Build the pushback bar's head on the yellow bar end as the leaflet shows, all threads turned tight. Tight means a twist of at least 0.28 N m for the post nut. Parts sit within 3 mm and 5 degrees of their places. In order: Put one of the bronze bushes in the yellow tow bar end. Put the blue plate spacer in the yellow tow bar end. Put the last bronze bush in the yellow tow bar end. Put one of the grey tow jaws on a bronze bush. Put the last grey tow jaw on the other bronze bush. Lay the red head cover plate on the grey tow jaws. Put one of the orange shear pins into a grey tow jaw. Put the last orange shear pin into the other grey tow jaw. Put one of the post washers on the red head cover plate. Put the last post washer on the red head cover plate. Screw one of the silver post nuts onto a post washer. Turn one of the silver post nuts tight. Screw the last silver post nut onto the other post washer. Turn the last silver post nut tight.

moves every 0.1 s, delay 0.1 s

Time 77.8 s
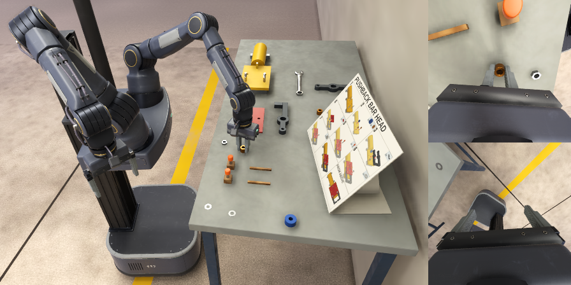C541 R419674410500600500423500436110e375577463 L513719491500600500412500547021e480615546

L499488501
L499475502
L499465506500499500500
L500463514500498500500
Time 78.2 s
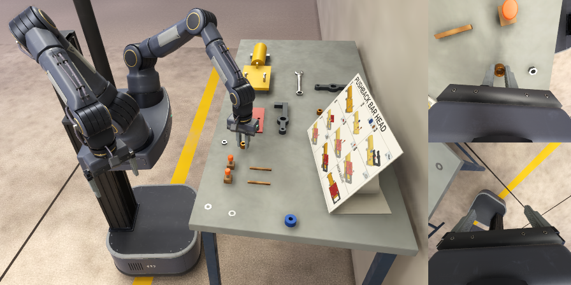C541 R419674410500600500423500436110e375577463 L513712491500600500412500547021e479612547

L502468531500496500500
L504474549500493500500
L505481561500490500500
L506486565500489501500
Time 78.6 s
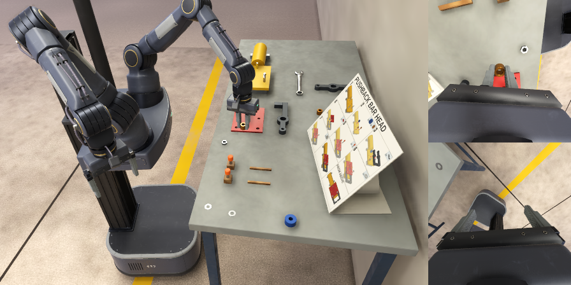C541 R419674410500600500423500436110e375577463 L515700507501600500408501540021e475602559

L506489566500488501500
L505490567501487500500
L505491568501486500500
L506491566500486500500
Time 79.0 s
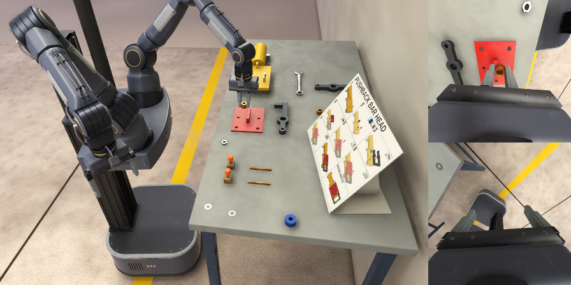C541 R419674410500600500423500436110e375577463 L517695536500600500402500522021e469594577

L506491565500486500500
L505490567500486500500
L505490566500487500500
L506491567501487500500
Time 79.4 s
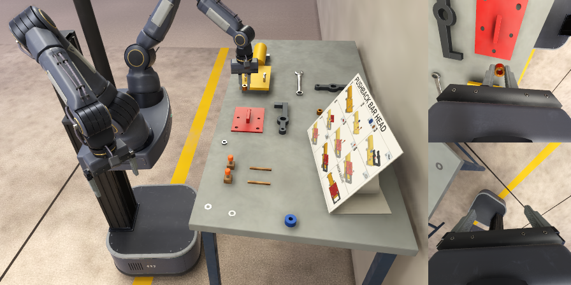C541 R419674410500600500423500436110e375577463 L519691564500600499400500501021e462590592

L506492566501488500500
L506494564500489500500
L505499559500491500500
L504505550501494500500
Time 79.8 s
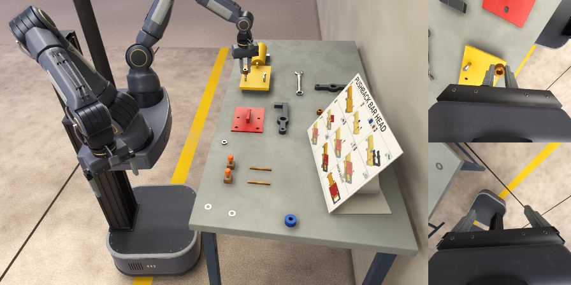C541 R419674410500600500423500436110e375577463 L522689592500600499401500483021e456589602

L502511534501496500500
L501515516500498500500
L500511504500499500500
hold
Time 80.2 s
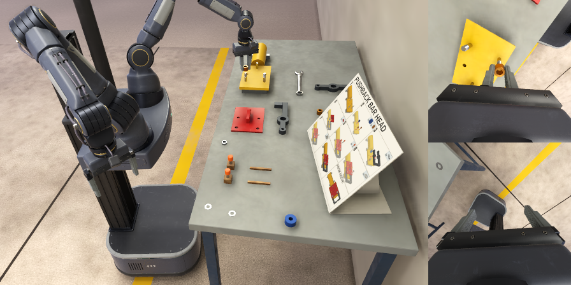C541 R419673410500600500423500436110e375577463 L523694605499600500402499478021e457592607

L499499500
hold
L499499500
hold
L499499499
L499499498
hold
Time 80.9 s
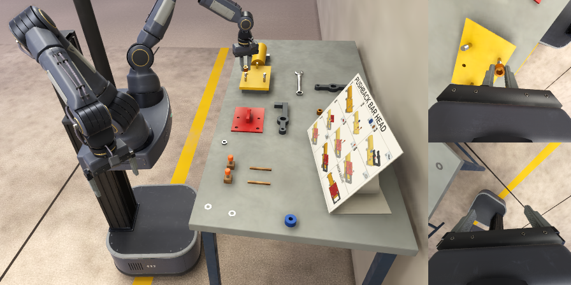C541 R419674410500600500423500436110e375577463 L523694605500600500402500478021e457593607

hold
hold
L499501500
L499503501
L499504501
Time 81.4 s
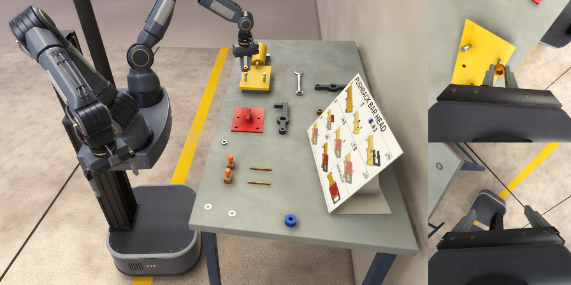C541 R419674410500600500423500436110e375577463 L523695604500600500402500478021e458593607

L499504501
L499503501
L499502500
L499502500
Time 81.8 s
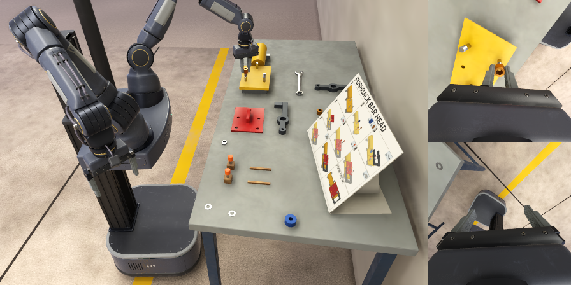C541 R419674410500600500423500436110e375577463 L523697605500600500402500478021e458593607

L499503500
L498503500
L499504500499500499500
L499504500498500499500
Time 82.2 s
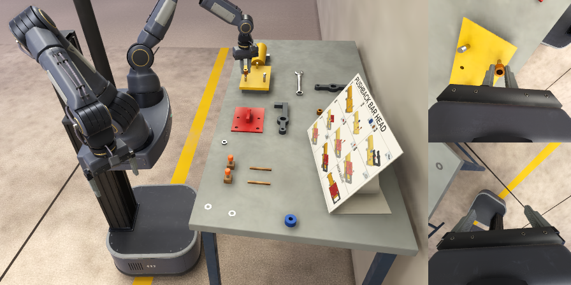C541 R419674410500600500423500436110e375577463 L523698605500600500402500478021e459594607

L499504501498500500500
L499504501498500500500
L499504501
L498504500
